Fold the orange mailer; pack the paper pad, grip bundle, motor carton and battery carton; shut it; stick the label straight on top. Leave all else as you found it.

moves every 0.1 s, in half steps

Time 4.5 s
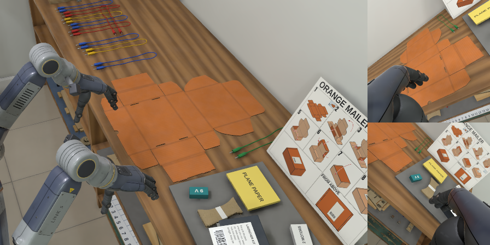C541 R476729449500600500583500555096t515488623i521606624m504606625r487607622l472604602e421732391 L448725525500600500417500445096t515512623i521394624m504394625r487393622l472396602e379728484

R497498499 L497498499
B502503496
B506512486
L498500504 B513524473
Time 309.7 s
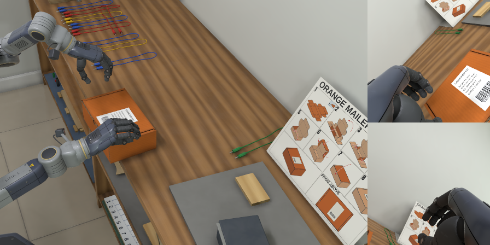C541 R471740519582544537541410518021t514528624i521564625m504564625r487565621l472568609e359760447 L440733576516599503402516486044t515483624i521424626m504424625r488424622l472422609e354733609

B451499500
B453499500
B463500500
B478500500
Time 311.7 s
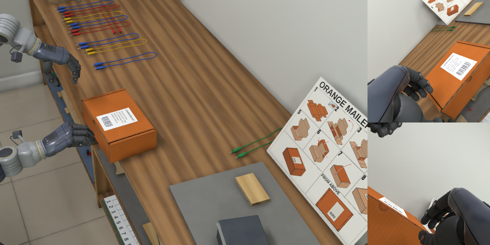C541 R437757532575554538548416525008t515533624i521556626m504557626r487557622l472560609e341761443 L417732571517599503402517486044t515483624i521424626m504424625r488424622l472422609e333733605

R468552561t500504501i500494500m500495500r500495500l500496500
R480538558t500504500m500495500r500495500l500496500
R485532555t500506500l500496500
R490530551t500505499m500499499l500496500
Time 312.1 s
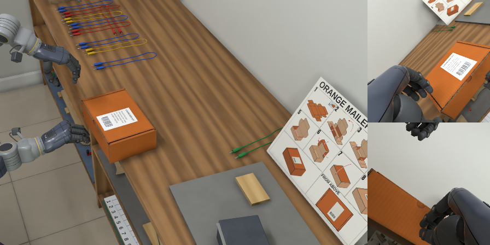C541 R432767546572557539550418527000t515538625i521551626m504551626r487551622l472556609e346760448 L417732571517599503402517486044t515483624i521424626m504424625r488424622l472422609e333733605

R507518541t500506498i500497499m500499499
R527506528t501509497i500495498m500498499
R539498520t501509497i499494498
R545498521t500504499i499497499m500499500
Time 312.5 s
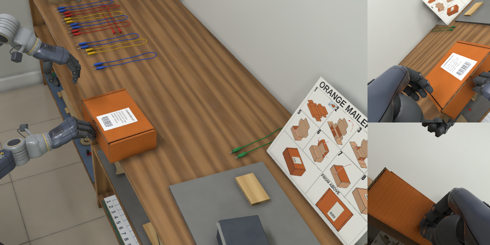C541 R437770553572557539550418527000t515541624i521550626m504550625r487551622l472553609e353759455 L417732571517599503403517486044t515483624i521424626m504424625r488424622l472422609e333733605

R546498523
R546498523
R546498523t501504499
R543498522i500498499
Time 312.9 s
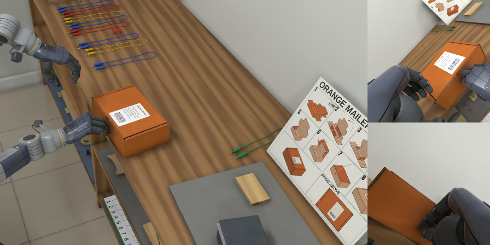C541 R447770559572557539550418527000t514540624i521550626m504550625r487551622l472553609e360756463 L417732571517599503403517486044t515483624i521424626m504424625r488424622l472422609e333733605

R526498512t501504499
Rt501504499
Rt501504499i501500500
Rt501503498
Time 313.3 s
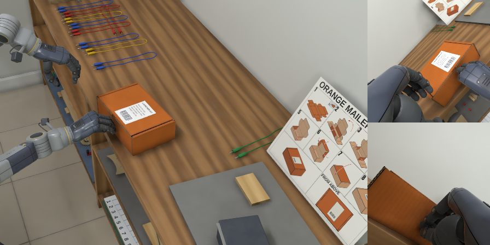C541 R451770561572557539550418527000t514540625i521549625m504549625r487551622l472553609e363755465 L417732571517599503402517486044t515483624i521424626m504424625r488424622l472422609e333733605

R499498498i500501500
Ri500501500
Rt501504499
Ri500501500 L500498496
hold
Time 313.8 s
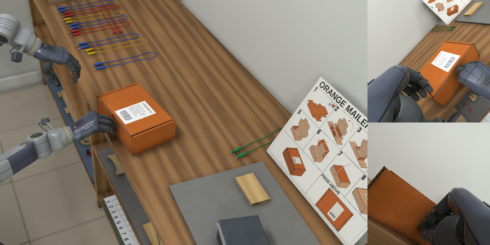C541 R451770561572557539550418527000t514539624i521549625m504549625r487551622l472553609e363755465 L417732571517599503402517486044t515483624i521424626m504424625r488424622l472422609e333733605

hold
hold
R498500497505500492500 L543508508499506503500t500491500i500509500m500509500r500508500l500510500
R498502497508500483500 L587516517500514504500t500488500i500513500m500512500r500512500l500513500
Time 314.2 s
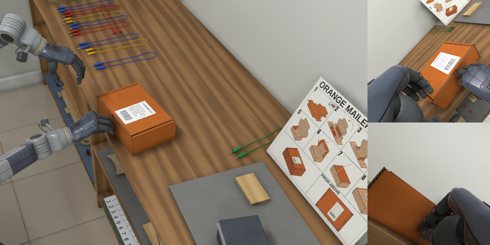C541 R451770561575553540547415525000t514539624i521549625m504549625r487551622l472553609e364754465 L424733572515599502402516489036t515479624i521428626m504428626r488428622l472427609e335732605

R499506498510500479500 L606520520500518507500t500488500i500513500m500512500r500512500l500512500
R499504498511500481500t500504499 L606520520500516507500t500496500i500507500m500506500r500505500l500505500e560464504
R497498499507500488500 L603518519500516504500t500497500m500503500r500503500l500502500e562462500
L601516520499516503500i500502499m500501499e565462494
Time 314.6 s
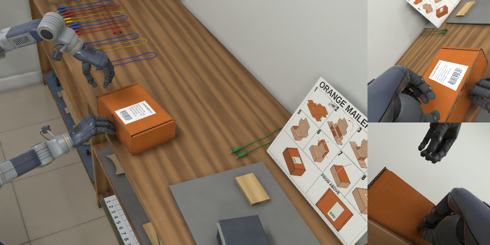C541 R451770561580542542537409520000t514539624i521548625m504549625r487551622l472553609e367753465 L447738577510600500400510502018t515471624i521438626m504437626r488436622l472435609e349724605

R499498498502500499500i501502500 L603516519500516504500t501494499i500504499m500503499
L601520516500518504500t500499500i500501500m500501500
Rt501504498 L583532506502524506500t500499500i500499500m500499500
L562544496504530509500m500499500
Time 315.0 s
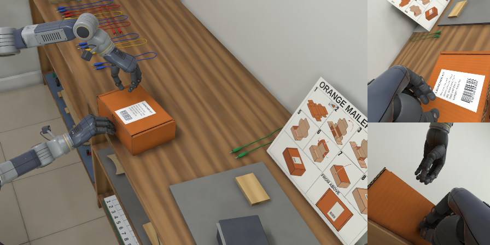C541 R451770561580542543537409520000t514539624i522548625m504549625r487551622l472553609e367753466 L466744579503600499402503518014t515468624i521439625m504438625r488437622l472435609e364716601

L552548488504532514500
L546550487504532514500
L527542487504522507500
L506534491
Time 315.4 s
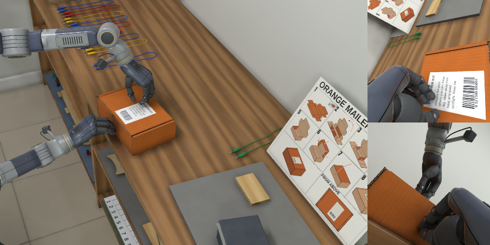C541 R451770561580542543537409520000t514539624i522548625m504549625r487551622l472553609e367753466 L474754577495600502407495536015t515468624i521438625m504438625r488437622l472435609e376711591

L489526490500502500500
L480518487
L464520478i501499501
L452518469i501498501m500499501e465528520
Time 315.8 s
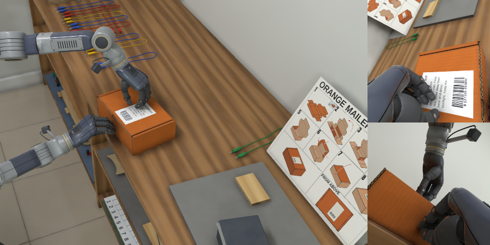C541 R451770561580542543537409520000t514539624i522548625m504549625r487551622l472553609e367753466 L470756574497600501407497536014t515468624i521440624m504438625r488437622l472435609e373715592

Ri500502500 L447518465e464526521
L447518465
R499498498 L447518465i501497502
L453514468
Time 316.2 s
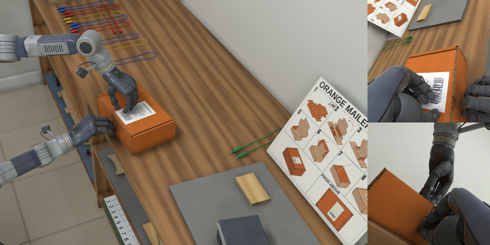C541 R451770561580542543537409520000t514539624i521548625m504549625r487551622l472553609e367753466 L460755568497600501407497536015t515468624i521439625m504438625r488437622l472435609e366720597

Rt500503499 L477496479i501497501
Ri501502500 L507480493i501497501
L542480506
Ri500503500 L564488518i500501500
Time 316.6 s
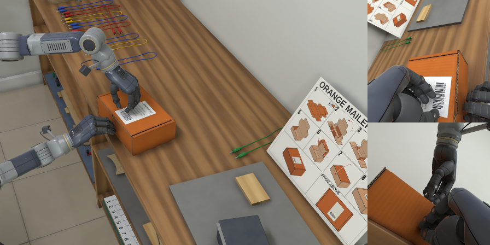C541 R451770561580542543537409520000t514539624i522548625m504549625r487551622l472553609e367753466 L465753568495600501407495537016t515468624i522436626m504438626r488437622l472435609e368718596

L573496524i499502499
L568498525
L540498515
L512496504
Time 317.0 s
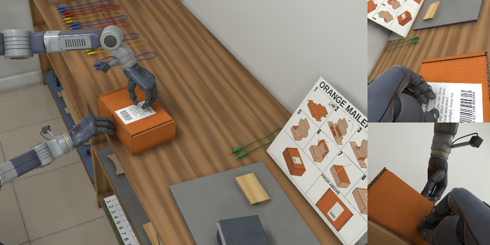C541 R451770561580542543537409520000t514539624i521548625m504549625r487551622l472553609e367753466 L476753572494600501407494537015t515468624i521438625m504438626r488437622l472435609e379710588

L500496500
Ri501502500
hold
Rt501504499
hold
R501498497
Ri500502500
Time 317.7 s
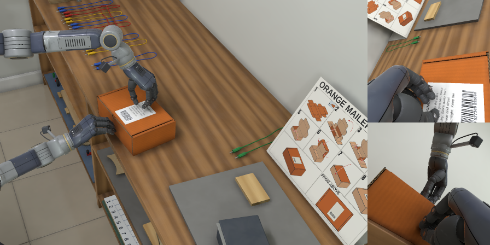C541 R451770561580542543537409520000t514539624i522548625m504549625r487551622l472553609e367753466 L477753572495600502407495537015t515468624i521438625m504438626r488437622l472435609e379710588

hold
hold
L501510497
L501522497
L493524493
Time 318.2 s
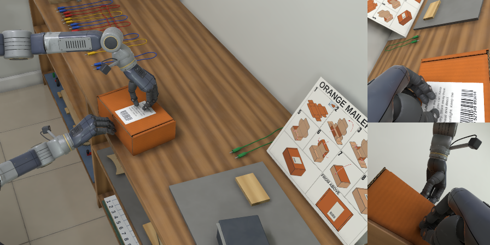C541 R451770561580542543537409520000t514539624i521548625m504549625r487551622l472553609e367753466 L477755572495600502407495537015t515468624i521438625m504438625r488437622l472435609e379711587

L481518486e485514510
L464520478
L452520469i501498501
L447518465
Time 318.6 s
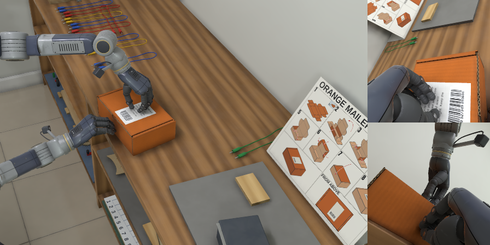C541 R451770561580542543537409520000t514539624i521548625m504549625r487551622l472553609e367753466 L472755568497600501407497536014t515468624i520439625m504438625r488437622l472435609e374715591

L447518465
L447520465i501498501
L452514467i501497501
Ri500503500 L476498477m499499500
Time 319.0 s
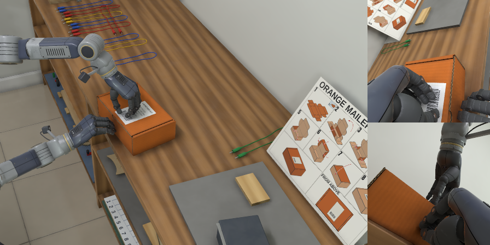C541 R451770561580542543537409520000t514539624i521548625m504549625r487551622l472553609e367753466 L462755562497600501407497536015t515468624i521439625m504438625r488437622l472435609e368720594

L506480491e518476498
L542478506i500498501e538462485
Rt500503499i501503500 L562488519i499501500e550458470
L572498523m501501500
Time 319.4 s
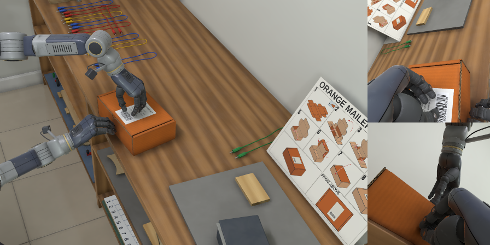C541 R451770561580542543537409520000t514539624i521548625m504549625r487551622l472553609e367753466 L470753564495600501407494537017t515468624i521436626m503437625r488437622l472435609e375714591

L570500524
L545510514
Rt501503499 L517518504
L495522496
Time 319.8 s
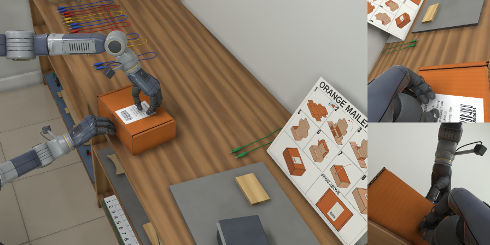C541 R452770561580542543537409520000t514539624i522548625m504549625r487551622l472553609e367753466 L480755567494600501407494537015t515468624i521438626m504438625r488437622l472435609e383708583

L481520489
Ri500502500 L465520479
L453520471i501499500
L447520465
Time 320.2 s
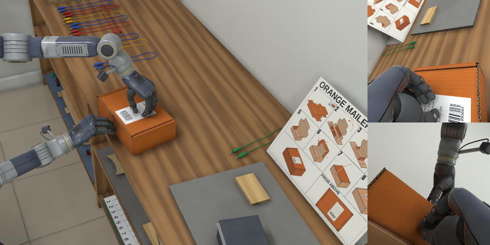C541 R451770561580542543537409520000t514539623i522548625m504549625r487551622l472553609e367753466 L475755564497600501407497536015t515468624i520439625m504438625r488437622l472435609e378713587

L444520465e469528522
L445518466
L451514468i501498501m500499501
L472496482
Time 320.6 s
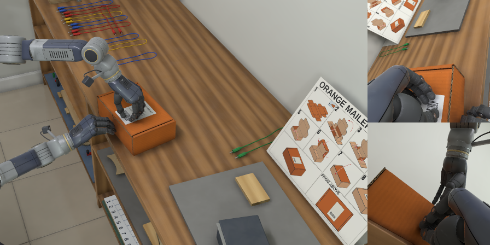C541 R451770561580542543537409520000t514539623i521548625m504549625r487551622l472553609e367753466 L466755557497600501407497536014t515468624i521439625m504439625r488437622l472435609e372718592

L493478497
L504476502
Li499500500
Li499501500
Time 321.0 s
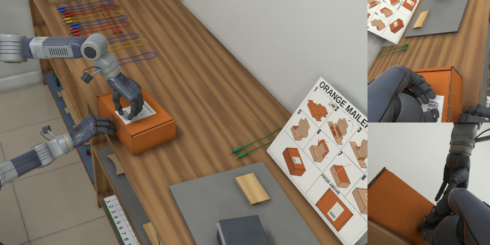C541 R452770561580542543537409520000t514539623i521548625m504549625r487551622l472553609e367753466 L465752557495600502407495537015t515468624i522437626m504438626r488437622l472435609e373717592

hold
R495498496i501503500 L496494500502498499500t500505500i500497500m500496500r500496500l500496500
R479494485t500496500i502512503m500507501r500507501l499506501 L476476515500490496500t500513500i500488500m500488500r500490500l500488500
R463488469t500484501i501522503m500518502r500515501l499517502 L456454528498482494500t500518500i500482500m500483500r500483500l499485501
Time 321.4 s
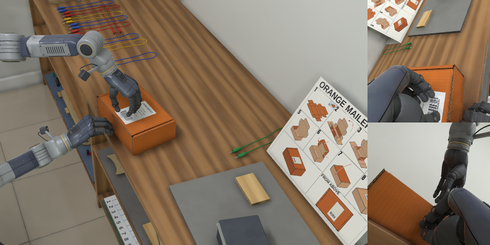C541 R449770559580542543537409520000t514538623i522552626m504553625r487554622l472556609e365754464 L463749560497600501405497532030t515476624i521431626m504431626r488431622l472428609e371717594

R466478455t500476501i501530502m500522501r500525501l499521501 L446444535498476494500r500486500l500487500e458500541
R481466445i500524499m500521499r500519499l501520499 L445444536498476494500l500492500
R501456435t501488500i499514497m500513499 L443452537499474491500
R513450428t501496500r500505499l501507499 L441458538500470488500
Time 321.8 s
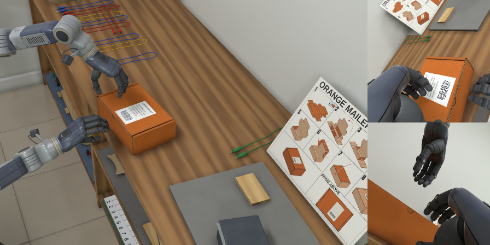C541 R446762546580542543537409520047t514515624i522578626m504576625r487576621l472578609e356759453 L451738568504600500401504512052t515487624i521419626m504420626r488420622l472417609e360719602

R515446424i499501499m500503500r500503500 L438462540500470486500
R513446425 L435462539500470486500
R513446425 L435462539500470486500
R513450432t500501500 L440464536499472487500e451512513
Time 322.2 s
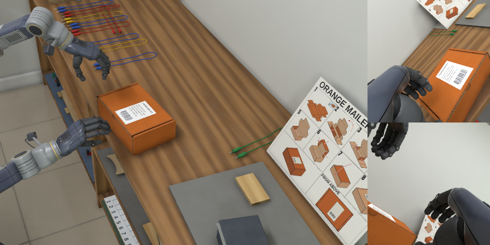C541 R449750530580542543537409520048t515515625i521578625m504578625r487578622l472580609e347761446 L437729578516599502402516490052t515487624i521419626m504420626r488419622l472417609e347724607

R510468456 L464478521500482493500
L490492506
R501498497
hold
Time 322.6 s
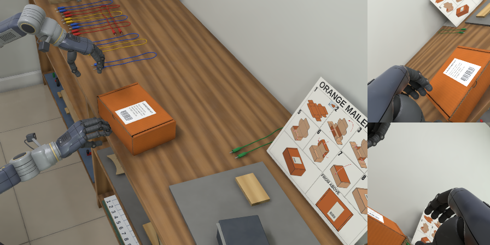C541 R450748527580542543537409520047t515516625i521578625m504578625r487578622l472580609e345761444 L435728580517598503403517484052t515487624i521419626m504420626r488419622l472417609e343724608

hold
L496498498
hold
hold
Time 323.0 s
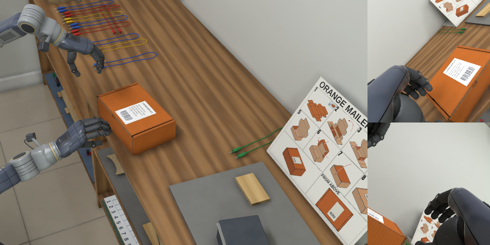C541 R450748527580542543537409520047t515516625i521578625m504578625r487578622l472580609e345761444 L435728580517598503403517485052t515487624i521419626m504420626r488419622l472417609e343724608

hold
hold
hold
hold
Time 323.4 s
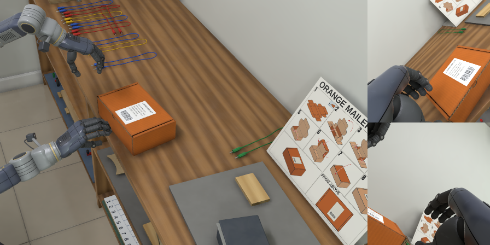C541 R450748527580542543537409520047t515516625i521578625m504578625r487578622l472580609e345761444 L435728580517599503403517485052t515487624i521419626m504420626r488419622l472417609e343724608

hold
hold
hold
hold
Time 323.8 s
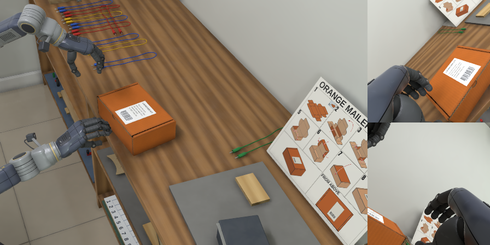C541 R450748527580542543537409520047t515516625i521578625m504578625r487578622l472580609e345761444 L435728580517599503403517485052t515487624i521419626m504420626r488419622l472417609e343724608

done
